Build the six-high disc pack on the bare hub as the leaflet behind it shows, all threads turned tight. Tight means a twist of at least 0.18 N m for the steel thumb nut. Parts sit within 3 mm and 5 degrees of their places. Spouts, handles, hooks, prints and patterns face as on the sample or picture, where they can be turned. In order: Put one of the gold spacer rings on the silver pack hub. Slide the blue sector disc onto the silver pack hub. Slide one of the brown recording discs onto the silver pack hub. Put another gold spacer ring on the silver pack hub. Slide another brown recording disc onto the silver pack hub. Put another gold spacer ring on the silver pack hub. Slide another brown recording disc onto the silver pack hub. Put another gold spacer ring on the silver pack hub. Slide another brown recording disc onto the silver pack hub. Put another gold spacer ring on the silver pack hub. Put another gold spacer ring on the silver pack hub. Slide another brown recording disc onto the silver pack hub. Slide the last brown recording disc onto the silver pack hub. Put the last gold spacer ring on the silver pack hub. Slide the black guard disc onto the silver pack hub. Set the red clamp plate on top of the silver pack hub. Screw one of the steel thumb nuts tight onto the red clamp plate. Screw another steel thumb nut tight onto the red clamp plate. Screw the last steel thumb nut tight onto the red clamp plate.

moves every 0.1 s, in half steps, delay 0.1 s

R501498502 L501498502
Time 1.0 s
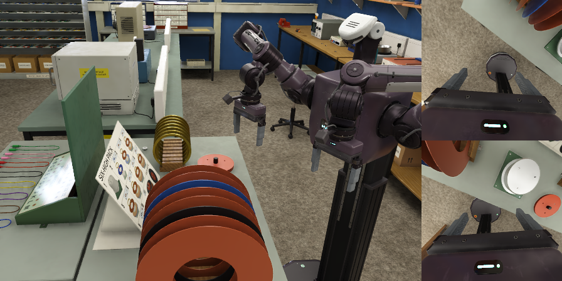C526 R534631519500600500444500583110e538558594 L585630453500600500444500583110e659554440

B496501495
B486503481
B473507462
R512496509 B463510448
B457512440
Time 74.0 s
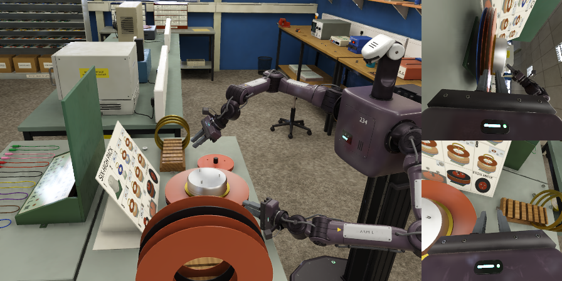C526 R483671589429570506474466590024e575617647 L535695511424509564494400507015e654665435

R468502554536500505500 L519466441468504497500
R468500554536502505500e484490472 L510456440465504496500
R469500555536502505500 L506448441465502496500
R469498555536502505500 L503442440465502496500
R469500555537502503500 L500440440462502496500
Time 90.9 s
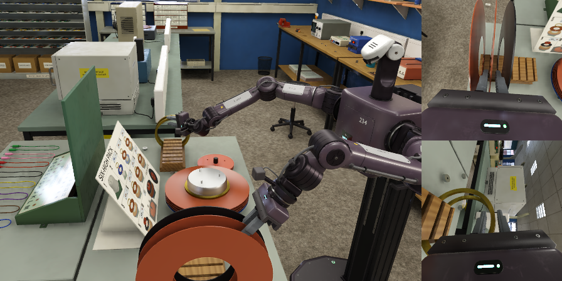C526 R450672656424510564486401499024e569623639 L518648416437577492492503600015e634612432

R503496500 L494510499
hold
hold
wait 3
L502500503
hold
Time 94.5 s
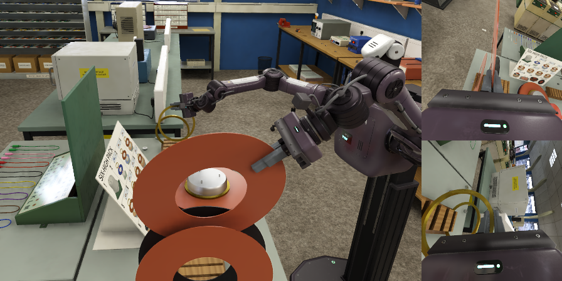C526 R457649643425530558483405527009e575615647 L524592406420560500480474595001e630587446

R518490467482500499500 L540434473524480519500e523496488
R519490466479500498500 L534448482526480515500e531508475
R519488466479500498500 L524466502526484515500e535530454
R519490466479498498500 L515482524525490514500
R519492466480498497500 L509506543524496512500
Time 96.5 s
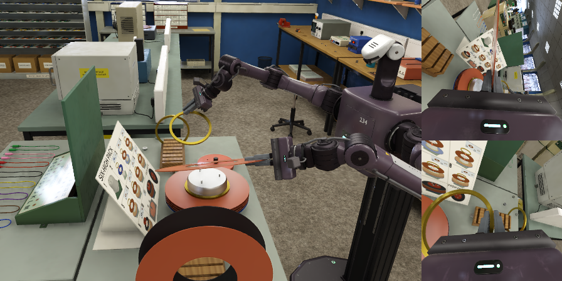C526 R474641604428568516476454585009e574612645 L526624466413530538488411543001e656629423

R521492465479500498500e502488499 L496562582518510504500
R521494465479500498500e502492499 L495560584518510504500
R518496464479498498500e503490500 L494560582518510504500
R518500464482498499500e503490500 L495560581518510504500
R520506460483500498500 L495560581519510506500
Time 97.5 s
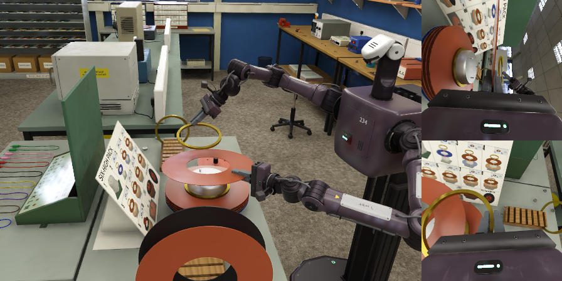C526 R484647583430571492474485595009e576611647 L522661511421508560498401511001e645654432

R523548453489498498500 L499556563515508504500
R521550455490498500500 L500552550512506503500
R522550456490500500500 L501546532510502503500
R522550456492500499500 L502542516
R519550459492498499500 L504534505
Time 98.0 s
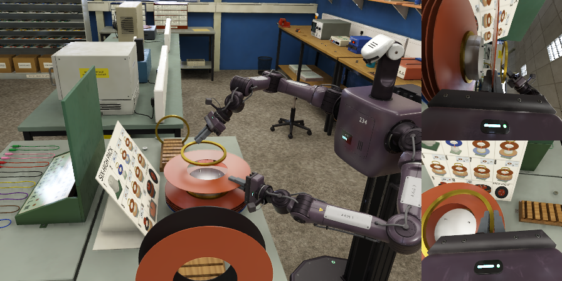C526 R488661571431571486474494596009e574617645 L520676525423501564499400501001e640666441

R517548462492498499500 L503528500
R516546468493498500500 L503524500502502503500
R512542476494500499500 L503518500
R509538488 L503514498
R505532496 L503508498
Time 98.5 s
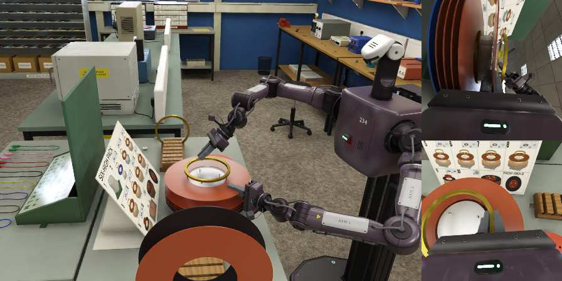C526 R492675562432571481473499596009e572623643 L520684526424501565500400501001e640669444

R504524499
R503520500
R503514500 L503496500
R503508500498500501500
R504502499
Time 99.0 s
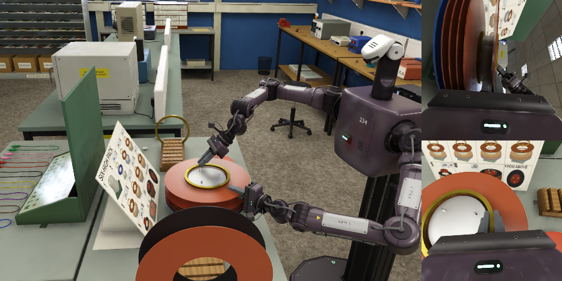C526 R492682562432571481473500596009e572626643 L520685525424501565500400501001e640670444

hold
hold
L504496499504500502500
Le494496502
L503496500502500503500
L502494499
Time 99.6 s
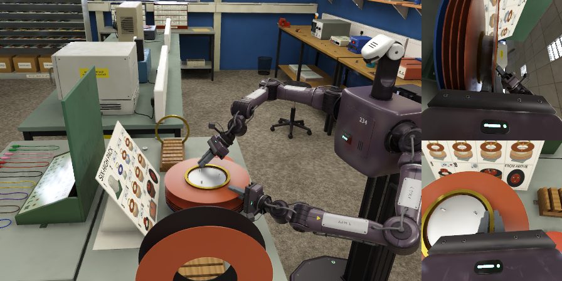C526 R492682562432570481473500596009e572626644 L520686525424500565500400500001e640670444

hold
hold
hold
L503494498
hold
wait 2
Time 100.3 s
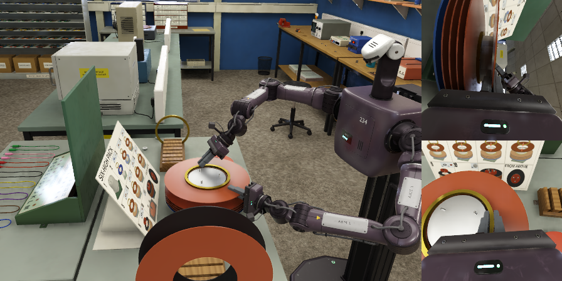C526 R492682562432570481473500596009e572626644 L520685525424500565500400500001e640669444

R503498500500500500515
hold
hold
hold
hold
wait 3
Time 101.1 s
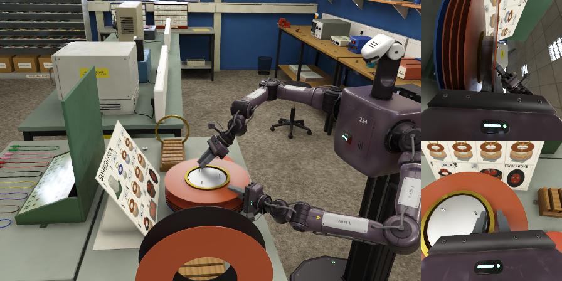C526 R492682562432571481473500596024e572626644 L520685525424501565499400501001e639669444

R503492500
R503486500 L503496498
R503478500 L503502498502500503500
R504472505 L503508498500500500500
R502466513 L504510499499500498500
R501466524 L504508499499500498500
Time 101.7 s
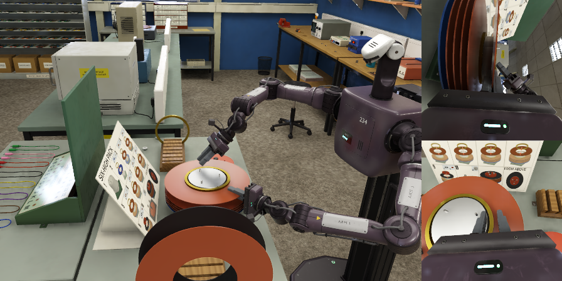C526 R492678563432571481473500596024e572625644 L520687525424503565498400502001e640669444

R500468537e514484519 L503506500500500500500
R501474544 L503504500501500502500
R501480544
R500484537
R500488527
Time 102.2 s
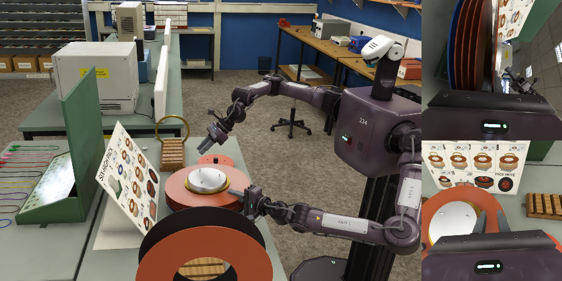C526 R491671574432571481473500596024e578622652 L520690525424507565495400504001e639669444

R502492516
R502496506
hold
hold
hold
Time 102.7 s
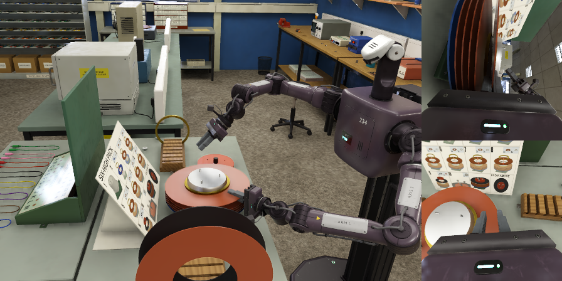C526 R490670577432571481473500596024e579622653 L520690525424507565495400504001e639669444

L502496499500500500514
hold
hold
hold
hold
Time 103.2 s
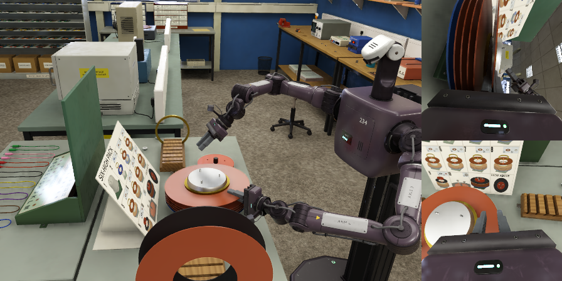C526 R491670577432571481473500596024e579622653 L520690525424507565494400504001e639669444

hold
L504498499
hold
hold
hold
R501498504504500502500 L511498492
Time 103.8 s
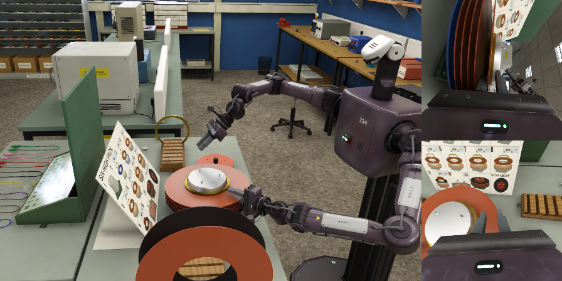C526 R490670577432571481473500596024e579622653 L520690525424506565495400504016e639669444

R497498512510500503500 L521498482
R492498526518500501500 L534498472
R484500539528500501500 L544498462
R478500551535502504500 L555504454e547480470
R474500559536502505500 L561506445498500501500e554472465
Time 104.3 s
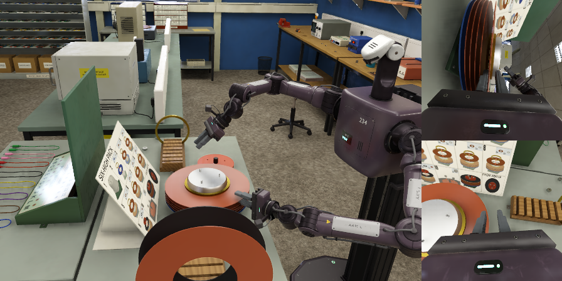C526 R487671584431572493473483595024e578621652 L528690518424507565495400504016e646668439

R472502563536500505500 L555502437490500500500
R469502565535502504500 L542492432483502498500
R467502569537502503500 L526478428476502498500
R467502569538502504500 L516468424470502497500
R467502569536502505500e493496488 L509460421466502498500
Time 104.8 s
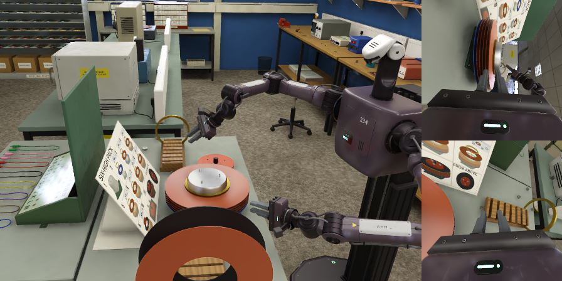C526 R477672604428566521476447581024e575620648 L540687497425520563493403522015e662653427

R468500571535500504500e493494490 L505454419463502497500
R468498574535500504500e491498492 L501448417462500496500
R466500572536502505500e490500487 L501446417462500496500
R467500569536502505500e489500486 L500444416462502496500
R467498569535500504500e492500489 L497444415463502497500
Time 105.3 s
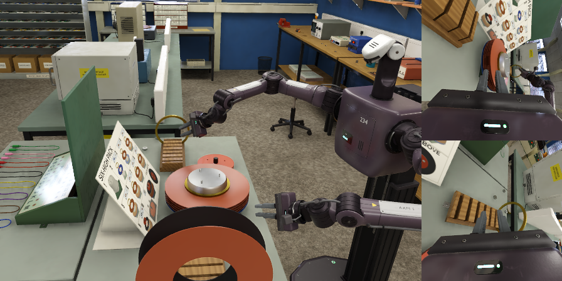C526 R468672622426553541479424561024e574619647 L540674477426541554491415552015e666640423

R468498571535500504500e492500489 L496444414463502497500
R470496570536502505500e490500483 L497442412462502496500
R470496567536502505500 L497440415462500496500
R469498565536500505500 L497442415462500496500
R472498566535500504500 L496442414462502496500
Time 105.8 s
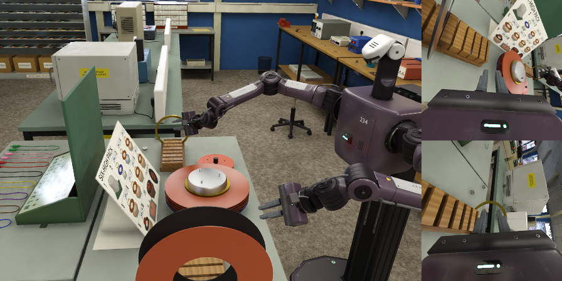C526 R458672642425533557482407532024e572618644 L539658452428559536489439579015e664631422

R474496562535500504500 L496442414462502496500
R478496558534500505500e489520481 L496444414462502496500
R482496553530500503500e489528488 L494444415462502496500
R489498548520502503500e497530492 L494446418462500496500
R494496539511500502500e499522498 L493450420464500495500e458448514
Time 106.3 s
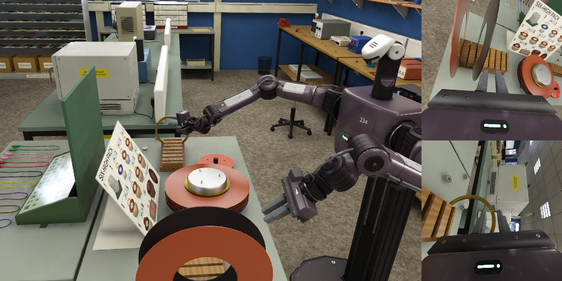C526 R450672659424511565486401501024e570623640 L536641426432572512490475596015e652620424

R499498533 L490456423465502493500e461442519
R502496526 L486464428468504494500e464442522
R503498518 L479484438474502495500
R501498512e497512500 L469506451480500497500
R502498506 L455538469489500498500
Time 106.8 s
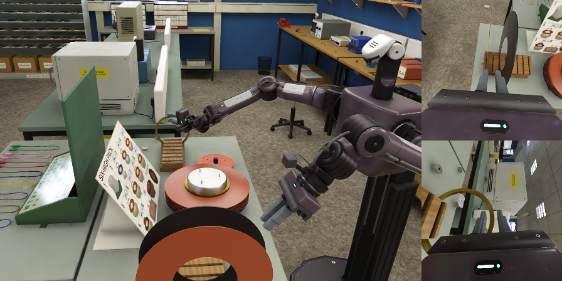C526 R450671665424510564486401499024e571624642 L532634409436576495491500600015e645609428

L445562486
L449564495
L458554497
L472538499
L483524500
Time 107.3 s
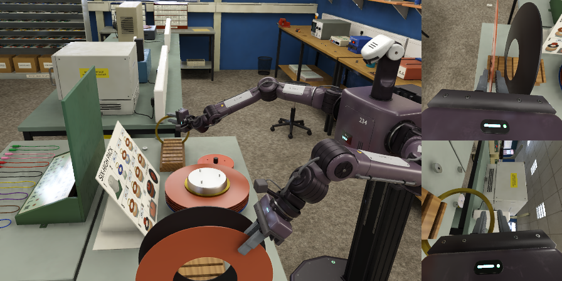C526 R449672666424510564486401499024e571625643 L518649405436577492492503600015e633612433

L494512499
hold
hold
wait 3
L502500503
hold
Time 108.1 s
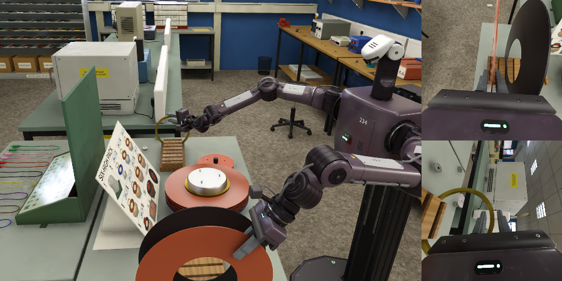C526 R450672666424510564486401499024e571625643 L516652405436576492491503600015e630613434

L504500502
hold
hold
R504498499501500502476 L504500502500500500484
hold
R503498500500500500500
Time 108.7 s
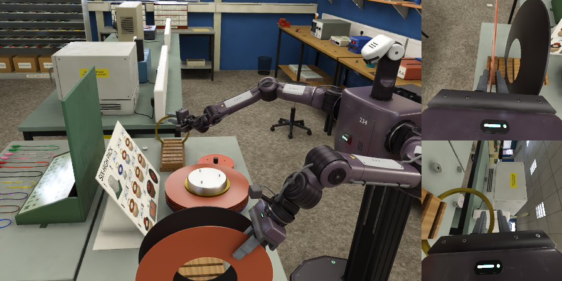C526 R450672666424509564486401498024e571625643 L516652406436576492492503600015e630613434

R503496500
hold
hold
hold
hold
hold
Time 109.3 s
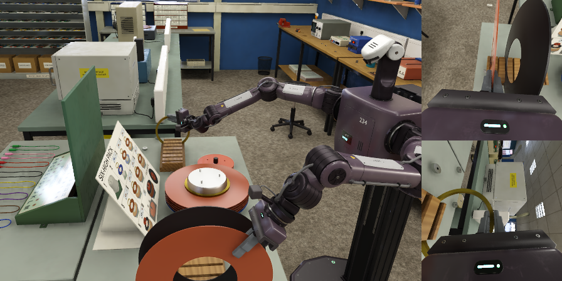C526 R449671666424509564487401498009e571625643 L516652405436576492491503600001e630613434

hold
R504488499 L504486502
R504476499 L504472502
R504458499 L502448503
R506446501 L504432505
R506438498498500501500 L505416504
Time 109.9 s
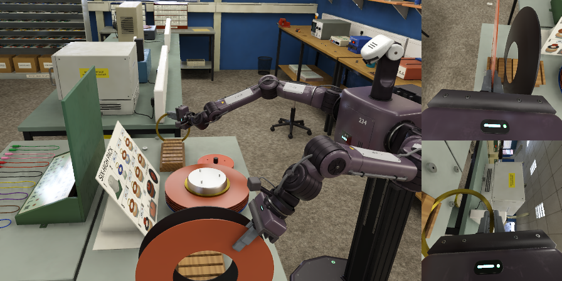C526 R449666666424510564486401498009e572623644 L516645406437578492492503600001e628610436

R508438494496500501500 L505408504501500504500
R509448486490500500500 L510408500506494508500e477450539
R512462479487500500500 L515412496513486510500e493460528
R516472471484500499500 L523416491518480514500e507468512
R518476467483500498500 L525418487520476517500e518474501
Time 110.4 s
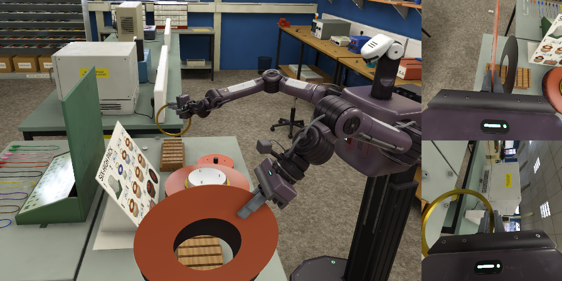C526 R452653661424517563485401509009e576617649 L518619405433574493483493598001e625595445

R519480466482500499500 L530420483521476519500
R520482463480500500500 L530416483523476521500
R521488465479500498500 L533414481523476521500
R520488463479500498500 L532410483523480521500
R520488460479500498500 L532408486522482523500
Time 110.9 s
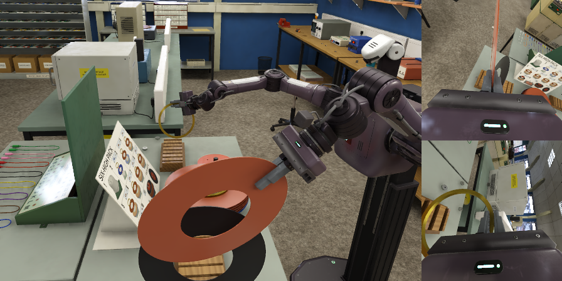C526 R456649652424529559483405525009e578617651 L525599400425565492465471589001e630590444

R520490460478500497500 L528410491519484526500
R520490460478500497500e489494486 L524420499518488524500
R520488460479500498500e492492486 L521438515518492521500
R520488460477500499500 L511470542520498520500
R520492460476500498500 L505500564520502517500
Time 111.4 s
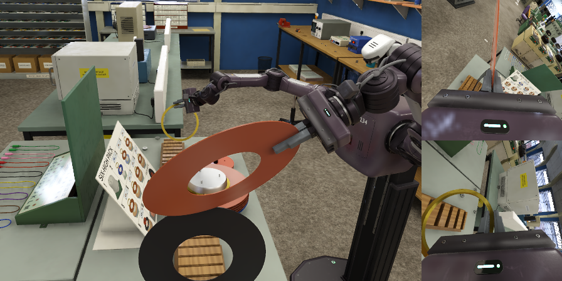C526 R461647641425542551481413545009e577616650 L531579401414551493463448577001e638586441

R519492459478498497500 L502528580520506513500
R520490460479500498500 L499548590520508510500
R520490460477500499500 L497558594520510507500
R520488460476500498500 L496562595520512507500
R520488460478500497500 L493566595519514506500
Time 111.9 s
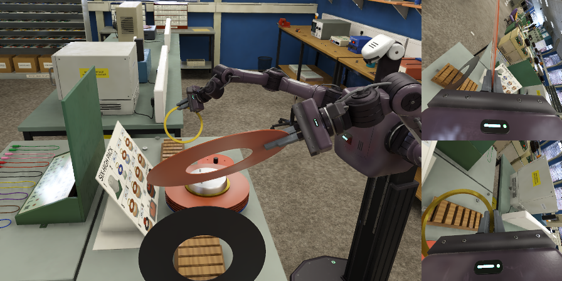C526 R466645628426555539479426564009e576616649 L530592426410542509474429565001e649610426

R520488460479500498500 L493570592521514505500
R520490460477498499500 L493570592521512505500
R522490459476498498500 L495570591521512505500
R522490459478500497500e494490489 L495568591521512505500
R521490457478500497500 L494570589521512505500
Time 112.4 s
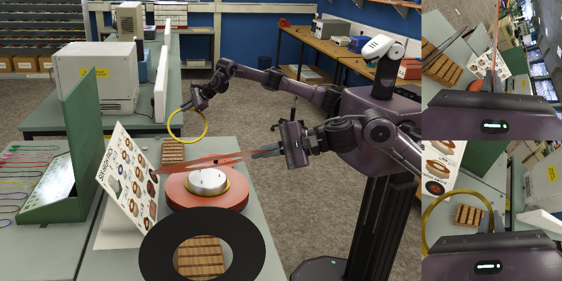C526 R471642618427563527477441577009e576616648 L528610449410536525482418554001e654621424

R519488459476500498500 L494568586521512505500
R521490457476500498500 L494568586521514505500
R521490457479500498500e498492494 L495566588521512505500e494532502
R521492457479498498500e499486496 L495566588521512505500
R521492457478498497500e499486496 L497564587521512505500
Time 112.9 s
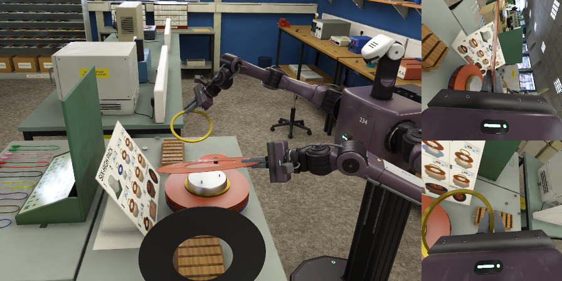C526 R475640606428569513476459588009e575614647 L525630473413527541489408538001e655632424

R522494456478500497500e499488496 L497566587521512505500
R521500455479500498500e500494497 L496566585521512505500
R521504455480500500500e499502498 L495568584521512505500
R521514452482498499500 L495566584522510506500
R524522448482498499500 L496566585521510505500
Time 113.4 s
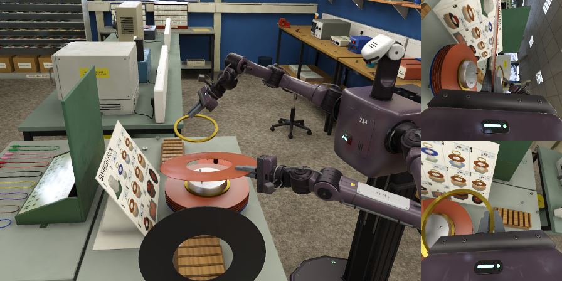C526 R480641593430571499475477594009e576611648 L523649497418515555495402520001e650644427

R524536448484500499500 L498568584518510504500
R522542446486500498500 L496566582518510504500
R523550443489498498500 L496568575518508504500
R524554442489498498500 L497566567515506504500e471550544
R524558445490498500500 L500560547510504503500e479538535
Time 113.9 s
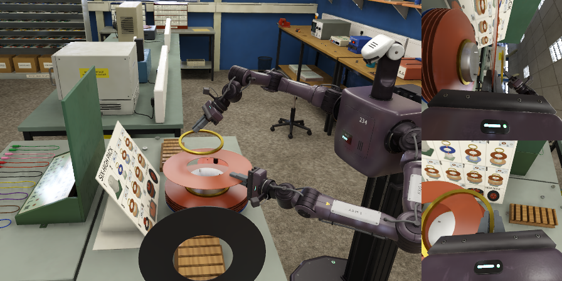C526 R486653578431571489474490596009e575616647 L521669519423504563499400504001e642660437

R522558446490498500500 L502548526507504502500e487528527
R522556449490500500500 L504540509e493520518
R520554453492500499500 L504532502502500503500
R519552461494498499500 L503524498
R513546470494498499500 L502520499
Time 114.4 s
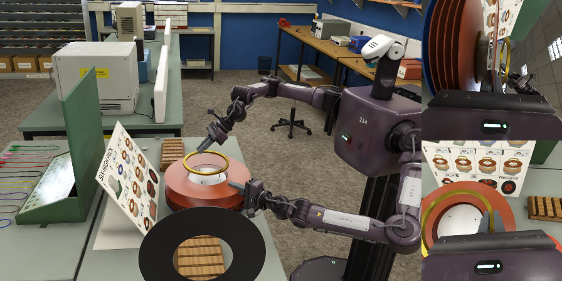C526 R491670565431571483474498596009e572623644 L520682525424501565499400501001e639667442

R509540486 L504514502502500503500
R505534496 L504508502
R503526500
R503520500
R504512499 L503496498504500505500
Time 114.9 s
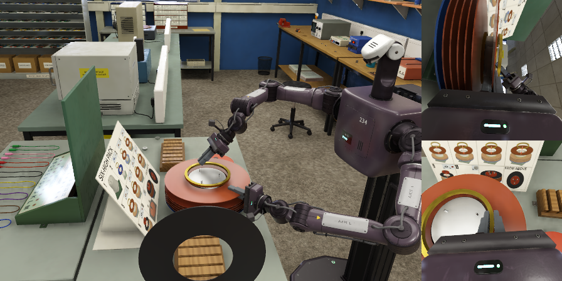C526 R492680562432571481473499596009e572627643 L520685525424501565499400501001e640669444

R504508499
hold
R503498500 L503494500
hold
hold
hold
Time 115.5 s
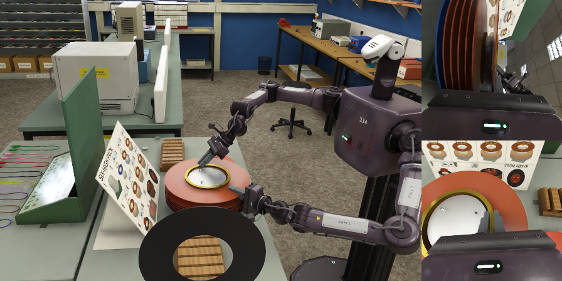C526 R492682562432571481473499596009e572628644 L520685525424500565500400500001e640669444

hold
L502494499
hold
L503494498
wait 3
R502498499498500501515
hold
R504498499500500500500
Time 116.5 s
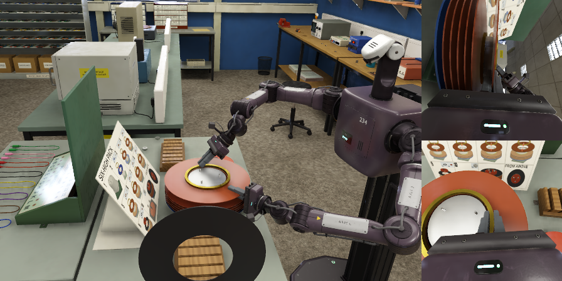C526 R492682562432570481473500596009e572629644 L520685525424500565500400500001e640669444

hold
hold
R503498500
hold
hold
hold
